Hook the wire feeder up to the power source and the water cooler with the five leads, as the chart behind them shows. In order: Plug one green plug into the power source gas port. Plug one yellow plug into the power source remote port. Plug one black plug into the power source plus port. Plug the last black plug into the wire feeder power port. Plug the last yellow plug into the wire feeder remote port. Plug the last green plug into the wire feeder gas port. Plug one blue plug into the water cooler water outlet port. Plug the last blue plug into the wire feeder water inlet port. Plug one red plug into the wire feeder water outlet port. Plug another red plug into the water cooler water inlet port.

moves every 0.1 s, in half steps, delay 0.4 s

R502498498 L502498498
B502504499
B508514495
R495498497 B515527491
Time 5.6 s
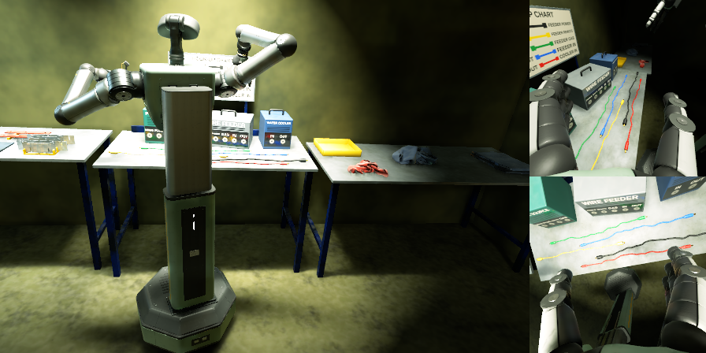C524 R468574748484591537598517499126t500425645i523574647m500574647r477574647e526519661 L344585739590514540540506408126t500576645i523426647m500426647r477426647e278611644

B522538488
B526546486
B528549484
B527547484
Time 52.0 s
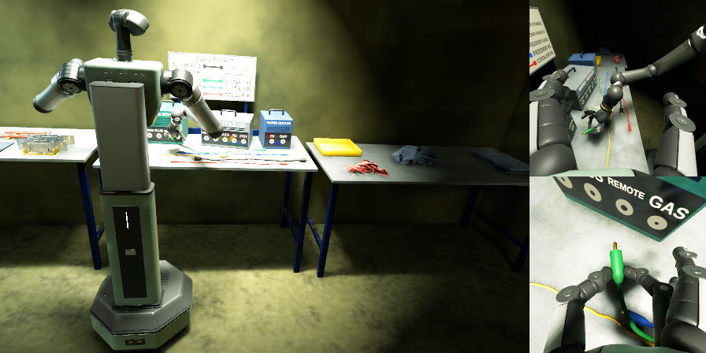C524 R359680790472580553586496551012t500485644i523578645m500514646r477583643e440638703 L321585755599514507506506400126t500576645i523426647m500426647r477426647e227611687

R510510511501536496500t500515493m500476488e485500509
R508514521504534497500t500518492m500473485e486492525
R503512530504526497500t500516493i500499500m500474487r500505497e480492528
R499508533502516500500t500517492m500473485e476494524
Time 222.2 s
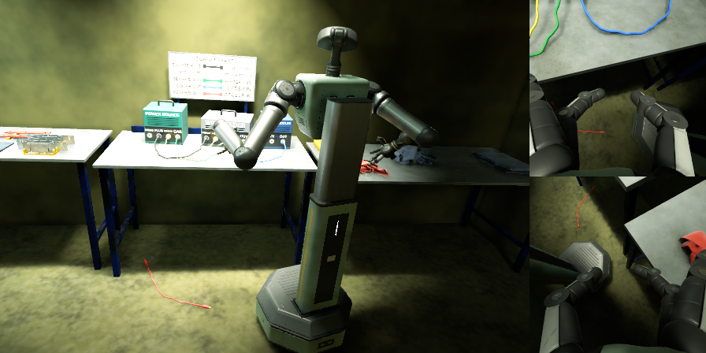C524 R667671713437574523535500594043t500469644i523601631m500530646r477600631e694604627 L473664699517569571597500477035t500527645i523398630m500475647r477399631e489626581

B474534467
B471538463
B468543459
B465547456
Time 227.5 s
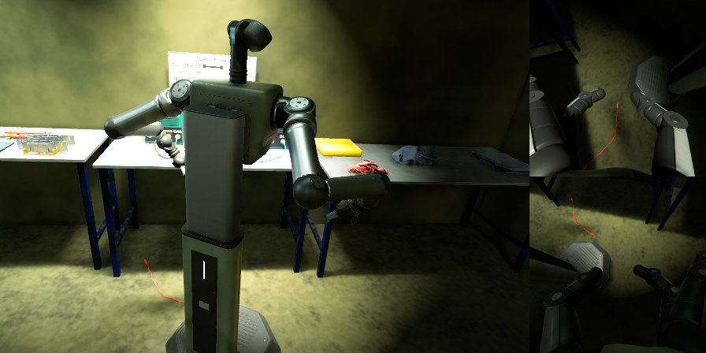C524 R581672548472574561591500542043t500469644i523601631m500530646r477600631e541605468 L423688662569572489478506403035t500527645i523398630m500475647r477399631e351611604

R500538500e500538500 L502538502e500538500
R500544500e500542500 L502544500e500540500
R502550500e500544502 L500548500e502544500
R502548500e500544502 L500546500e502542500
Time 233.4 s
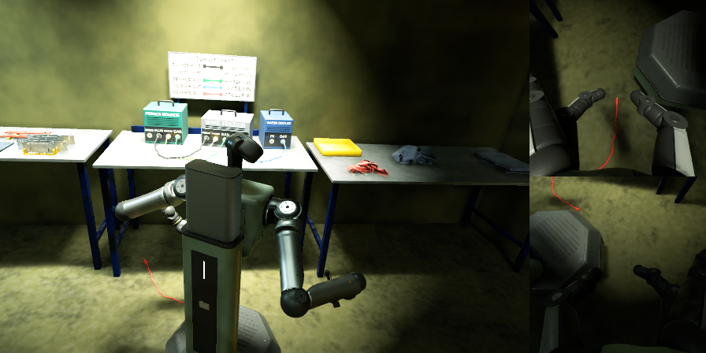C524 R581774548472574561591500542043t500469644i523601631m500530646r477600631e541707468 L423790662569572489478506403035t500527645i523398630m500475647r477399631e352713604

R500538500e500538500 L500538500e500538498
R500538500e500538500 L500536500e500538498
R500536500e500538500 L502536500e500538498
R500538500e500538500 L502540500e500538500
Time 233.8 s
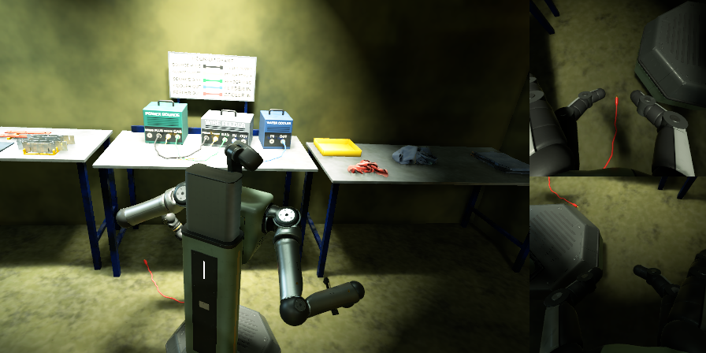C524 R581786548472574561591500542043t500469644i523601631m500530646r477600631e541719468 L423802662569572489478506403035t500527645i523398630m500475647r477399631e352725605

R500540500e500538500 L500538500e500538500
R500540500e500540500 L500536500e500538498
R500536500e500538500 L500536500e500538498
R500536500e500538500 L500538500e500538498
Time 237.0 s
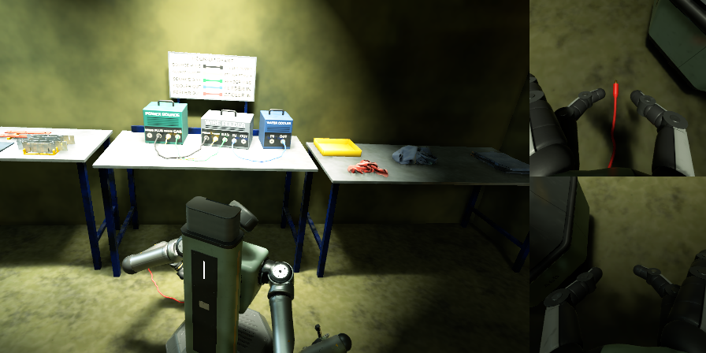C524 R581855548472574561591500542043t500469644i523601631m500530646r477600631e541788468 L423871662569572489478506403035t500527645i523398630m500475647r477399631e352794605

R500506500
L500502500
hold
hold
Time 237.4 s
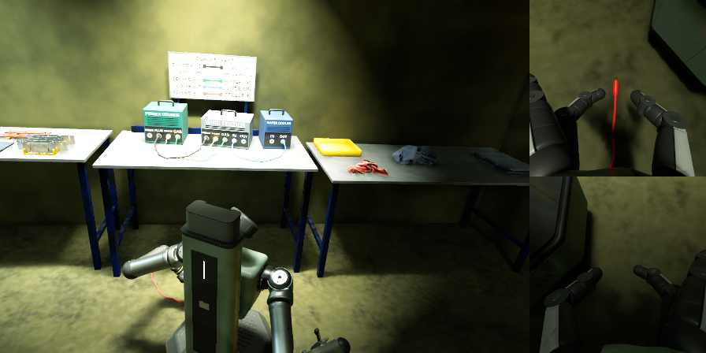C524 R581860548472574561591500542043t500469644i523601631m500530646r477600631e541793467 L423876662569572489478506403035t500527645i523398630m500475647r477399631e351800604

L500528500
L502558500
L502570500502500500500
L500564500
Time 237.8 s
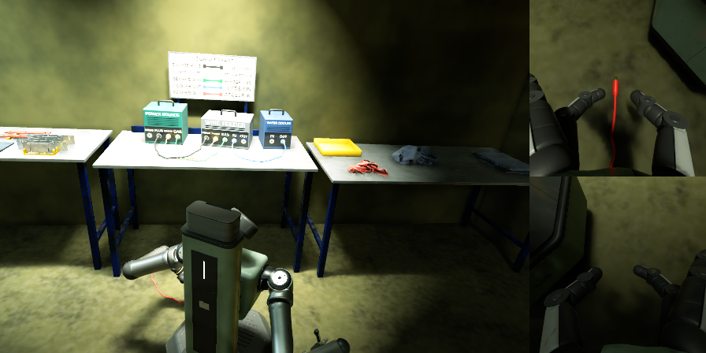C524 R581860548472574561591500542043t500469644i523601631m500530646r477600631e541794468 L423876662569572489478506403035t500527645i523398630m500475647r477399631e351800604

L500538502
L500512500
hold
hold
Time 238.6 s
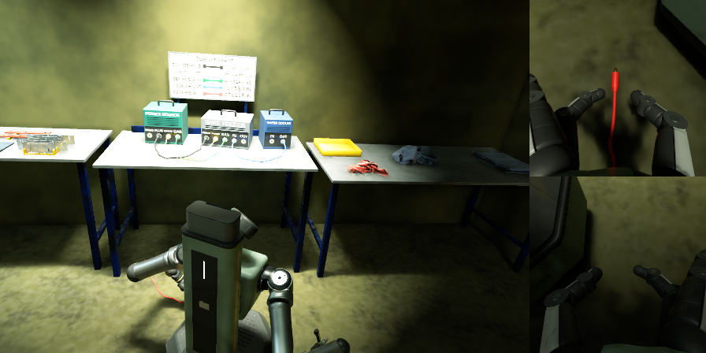C524 R581860548472574561591500542043t500469644i523601631m500530646r477600631e541794468 L423891662569572489478507403035t500527645i523398630m500475647r477399631e355805607

L518550501
L506538499
L500528500
L500518500
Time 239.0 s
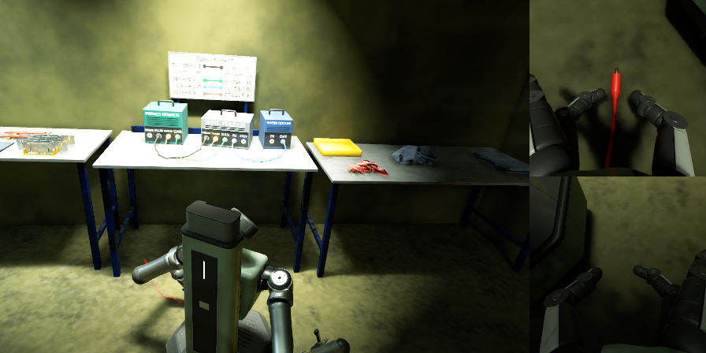C524 R581860548472574561591500542043t500469644i523601631m500530646r477600631e541794468 L431904662562577487481498402035t500527645i523398630m500475647r477399631e362814612

L500508500r500498499
Lr500498498
Lm500499500r500498498
Lr500498498
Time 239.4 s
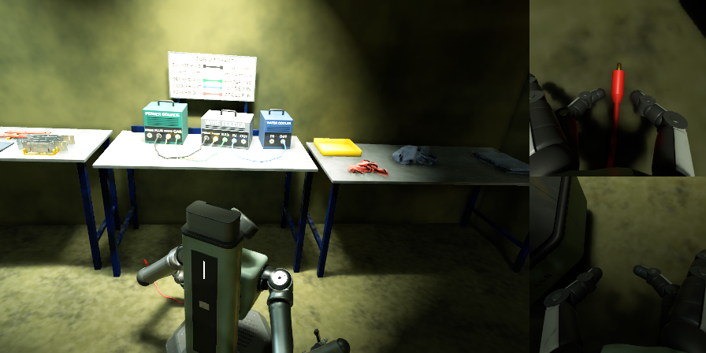C524 R581860548472574561591500542043t500469644i523601631m500530646r477600631e541794468 L432910662562578487481498402034t500527645i523398630m500475646r477399631e365817613

Lt500498500m500501501
L500502498t500495500m500504501
L500498498
Lt500495500m500505500
Lt500495500m500506500r500501501
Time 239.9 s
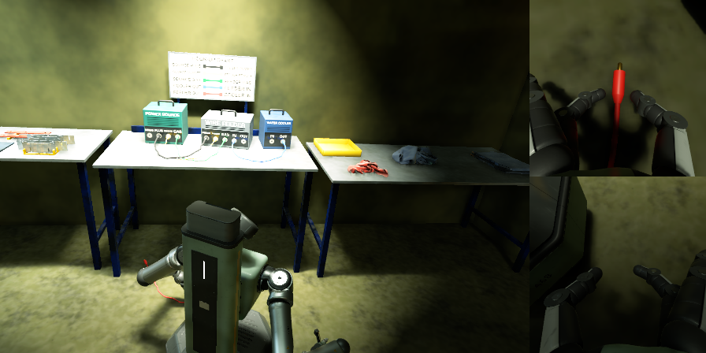C524 R581861548472574561591500542043t500469644i523601631m500530646r477600631e541794468 L432910662562578487481498402034t500527645i523398630m500475646r477397629e365817613

L502502498t500495500m500506500
L500504500t500495500m500506500
L500506498t500495500m500506500
Lt500495500m500506500
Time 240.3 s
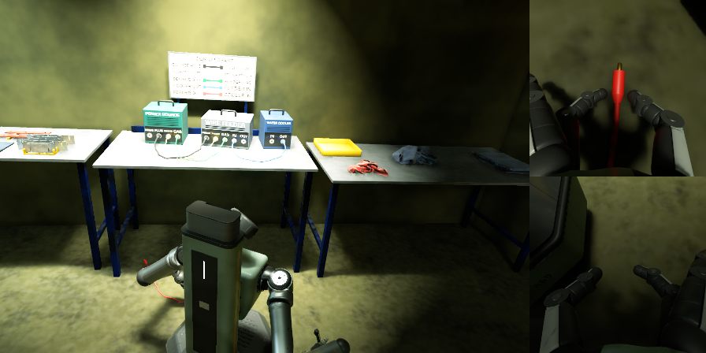C524 R581861548472574561591500542043t500469644i523601631m500530646r477600631e541794468 L432910662561578487481498402025t500522645i523398630m500479647r477397629e365817613

Lt500495500m500506500
Lt500499500m500507499
Lt500495498m500510496
Lt500485493i500502502m500526488r500505504
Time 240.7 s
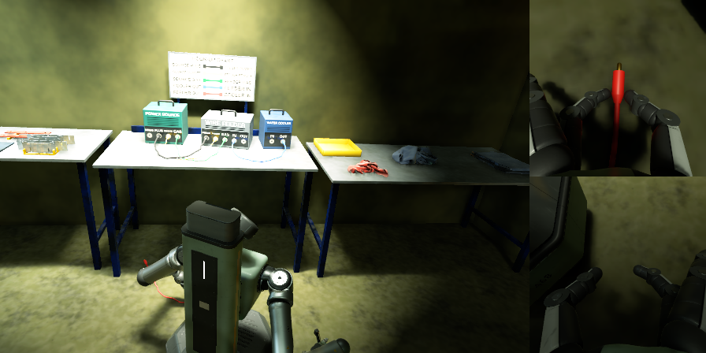C524 R581861548472574561591500542043t500469644i523601631m500530646r477600631e541794468 L432910663562578488482499402017t500517645i523398630m500483647r477398629e365817613

Lt500475487i500506505m500538477r500506505
L500504498t500474485i500508506m500540474r500506505
L500496498i500507506m500539475r500506505
L500484498t500474486i500506505
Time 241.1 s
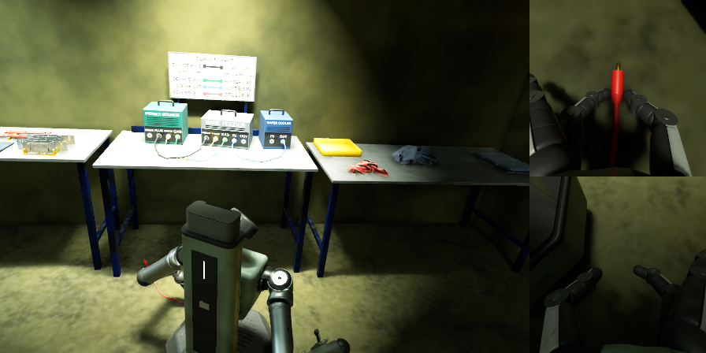C524 R581861548472574561591500542043t500469644i523601631m500530646r477600631e541794468 L432910662562578487482499402013t500515645i523398630m500485647r477398630e365817613

L500464498i500507504r500506505
L500446502t500477488m500536479r500506505
L500438500t500482492i500504503m500528486r500507505
L500442500t500488495m500520491r500507505
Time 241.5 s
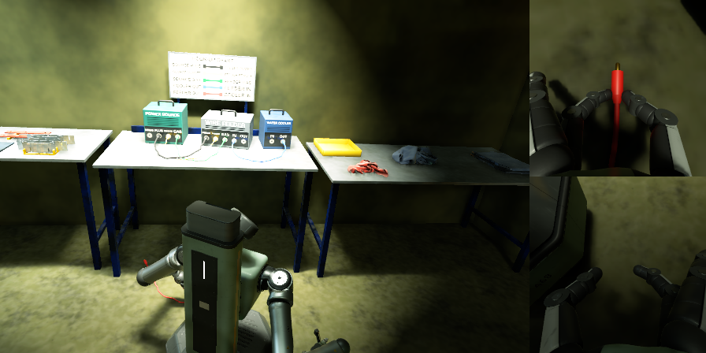C524 R581861548472574561591500542043t500469644i523601631m500530646r477600631e541794468 L432909662561578487481498402010t500514644i523406636m500486646r477403634e365816612

L502462502m500519492
L500486500t500488495r500504503
Lr500502501
L500500500
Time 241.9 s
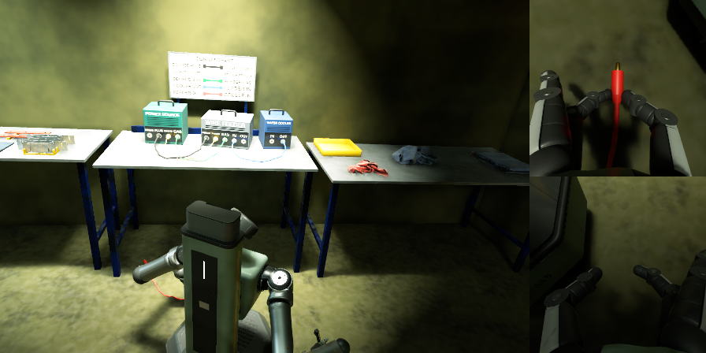C524 R581861548472574561591500542043t500469644i523601631m500530646r477600631e541794468 L432897662561578487482498402011t500514644i523415642m500486646r477410639e360811611

L506496501500498500500i500498499r500499499
L532470507501488494500
L557444515504478487500
L570432519504472485500
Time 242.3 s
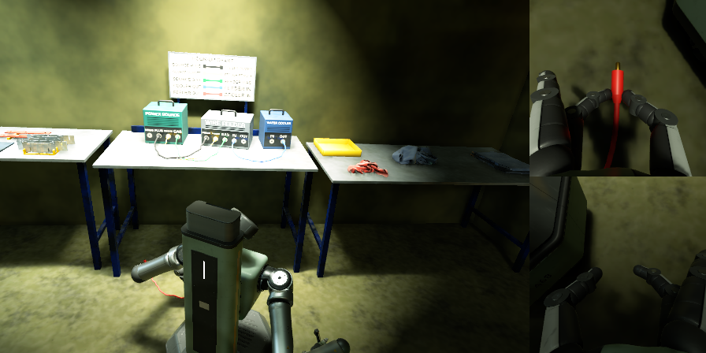C524 R581861548472574561591500542043t500469644i523601631m500530646r477600631e541794468 L432895662561578487481498402012t500514644i523413642m500485647r477415643e359810611

L574430518504472485500
L574430518504472485500t500487494m500522490
L574430518504472485500t500484492m500526487
L574430518505472483500t500481491m500530484
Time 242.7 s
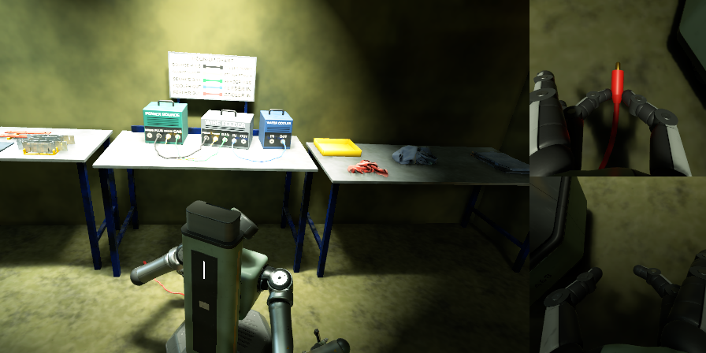C524 R581861548472574561591500542043t500469644i523601631m500530646r477600631e541794468 L441887664567574495492500400012t500514644i523412641m500485647r477417643e359811607

L572432516505472483500t500479489m500533481
L574432516504470485500t500477487m500536478
L574430518504472485500t500474486m500539475
L572432518504472485500
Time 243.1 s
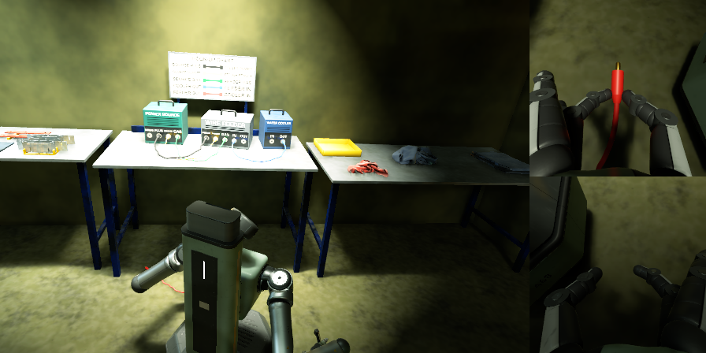C524 R581861548472574561591500542043t500469644i523601631m500530646r477600631e541794468 L459870669575565514516503401011t500514644i523412640m500485647r477416643e364818598

L574430516506472485500
L576430516506472485500
L570436517504474485500
L542460511502484489500
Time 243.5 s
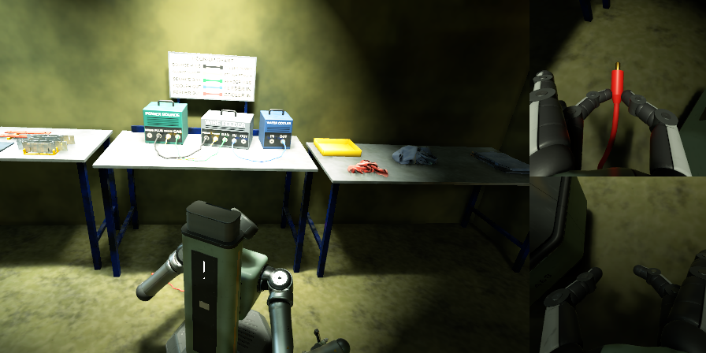C524 R581861548472574561591500542043t500469644i523601631m500530646r477600631e541794468 L475855673576556532537502407010t500513644i523412640m500486646r477416643e373827594

L512486502
hold
hold
hold
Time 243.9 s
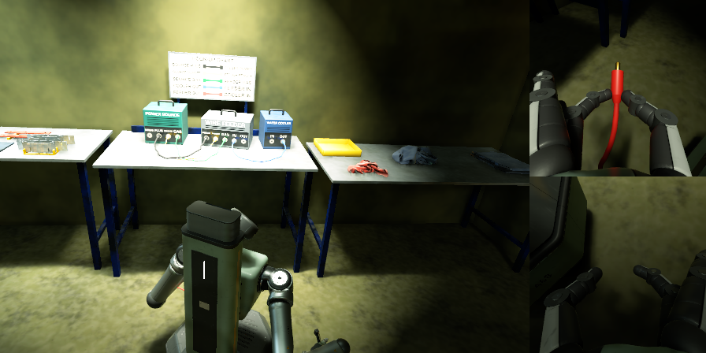C524 R581861548472574561591500542043t500469644i523601631m500530646r477600631e541794468 L488842677574548547553500415010t500513644i523412640m500486646r477416643e385835592

hold
R500498500 L500498500
R500492500 L500494500e504496499
R500486500e500486500 L500488500e504488499
R500480500e500480500 L500480500e502480500
R500474500e500474500 L500474500e500474500
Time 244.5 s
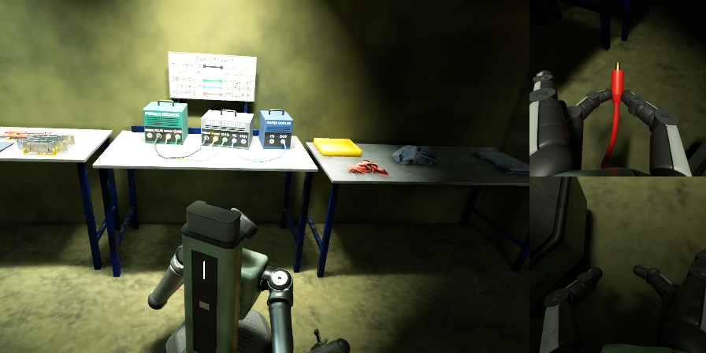C524 R581861548472574561591500542043t500469644i523601631m500530646r477600631e541794468 L488842677575547547553500415010t500513644i523412640m500486646r477416643e385835592

R500468500e500468500 L500468500e500468500
R500462500e500462500 L498462500e500462500
R500456500e500458500 L498456500e498460502
R500450500e500456498 L500450500e497458507
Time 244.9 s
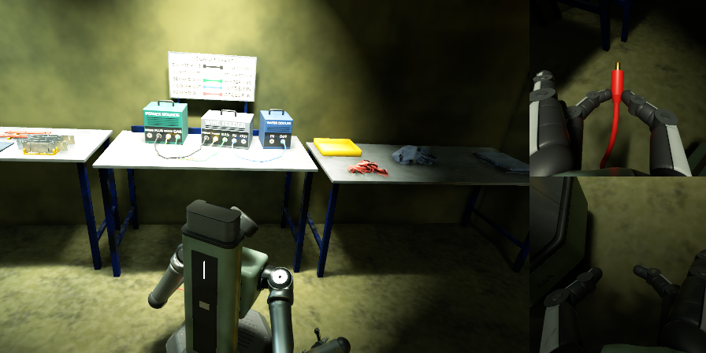C524 R581857548472574561591500542043t500469644i523601631m500530646r477600631e541789468 L488839677575547547553500415010t500513644i523412640m500486646r477416643e385831592

R500448500e500456498 L500448500e498458511
R500454500e500458500 L500456500e499460504
R500462500e500460500 L500462500e500460500
R500462500e500460500 L500462500e500460500
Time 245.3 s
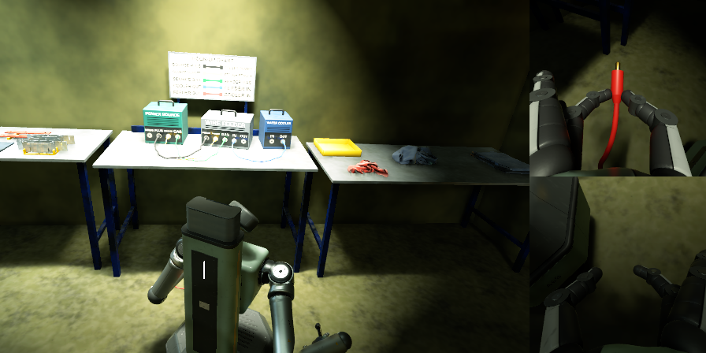C524 R581848548472574561591500542043t500469644i523601631m500530646r477600631e541780467 L488830677575547547553500415010t500513644i523412640m500486646r477416643e385823593

R498460500e498462500 L500460500e500460500
R498458500e498460500 L500458500e500460500
R500458500e500460500 L500458500e500460502
R500460500e500460500 L498460500e500460500
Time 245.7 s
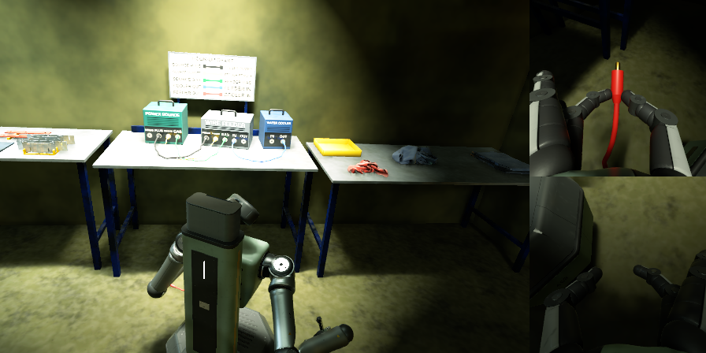C524 R581839548472574561591500542043t500469644i523601631m500530646r477600631e541772467 L488820677575547547553500415010t500513644i523412640m500486646r477416643e385814593

R500462500e500460500 L498462500e502460498
R500460500e500460500 L500460500e500460500
R500458500e500460500 L500458500e500460502
R500458500e500460500 L500460500e500460502
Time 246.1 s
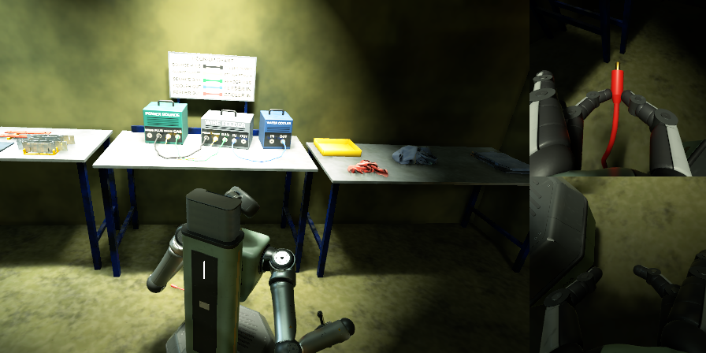C524 R581830548472574561591500542043t500469644i523601631m500530646r477600631e541763467 L488811677575547547553500415010t500513644i523412640m500486646r477416643e385805593

R500460500e500460500 L500460500e500460500
R500458500e500458500 L500456500e498458502
R500458500e500458500 L498458500e500458502
R500458500e500460500 L498460500e500460500
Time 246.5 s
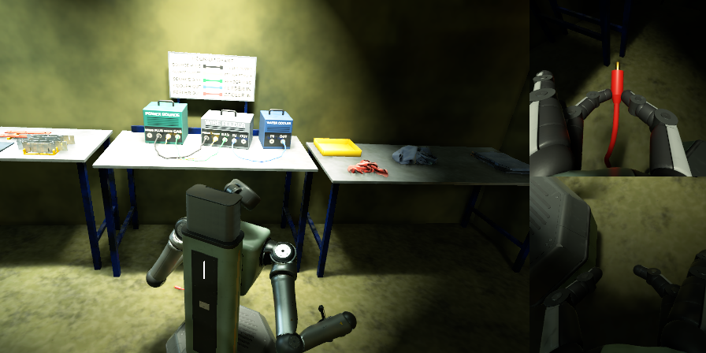C524 R581822548472574561591500542043t500469644i523601631m500530646r477600631e541756467 L488803677575547547553500415010t500513644i523412640m500486646r477416643e385798593

R498460500e500460500 L500460500e500460500
R498460500e500460500 L500460500e500460500
R500460500e500460500 L500460500e502460500
R500460500e500460500 L500460500e502460500
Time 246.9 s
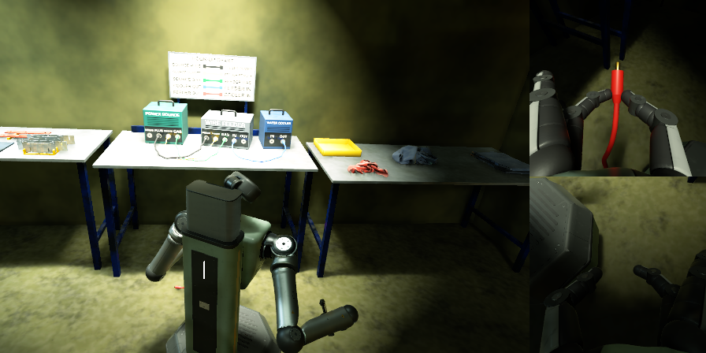C524 R581812548472574561591500542043t500469644i523601631m500530646r477600631e541745467 L488793677575547547553500415010t500513644i523412640m500486646r477416643e385787593

R500458500e500460500 L500458500e498458502
R500456500e500458500 L498458500e498458502
R500460500e500460500 L498460500e500460500
R500458500e500460500 L500458500e500460502
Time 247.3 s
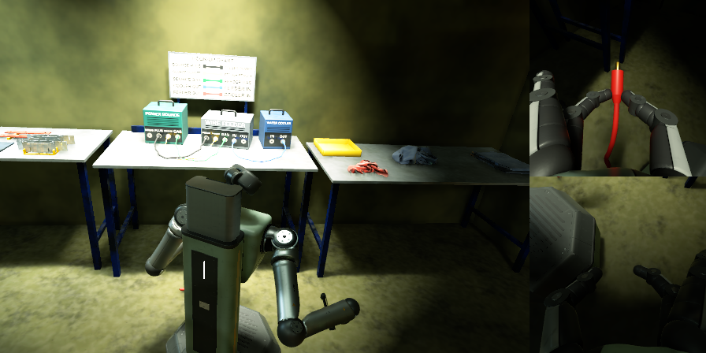C524 R581804548472574561591500542043t500469644i523601631m500530646r477600631e541738467 L488786677575547547553500415010t500513644i523412640m500486646r477416643e385781593

R500460500e500460500 L500460500e500460500
R498460500e500460500 L500460500e500460500
R498458500e500460500 L500458500e500460502
R500460500e500460500 L500460500e500460500
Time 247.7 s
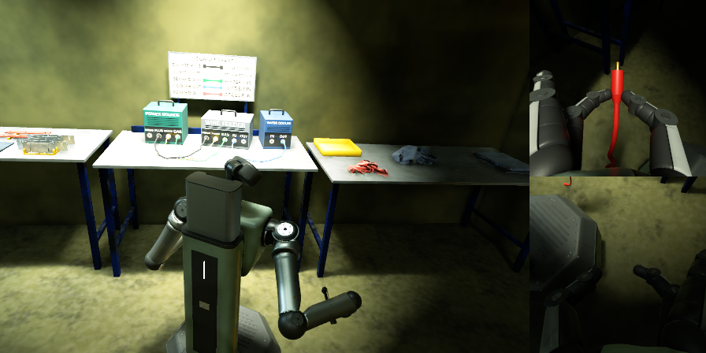C524 R581794548472574561591500542043t500469644i523601631m500530646r477600631e541727467 L488776677575547547553500415010t500513644i523412640m500486646r477416643e385770593

R500458500e500460500 L498460500e500460500
R500458500e500460500 L498458500e500458500
R500458500e500458500 L500458500e500458502
R500460500e500458500 L500458500e500458500
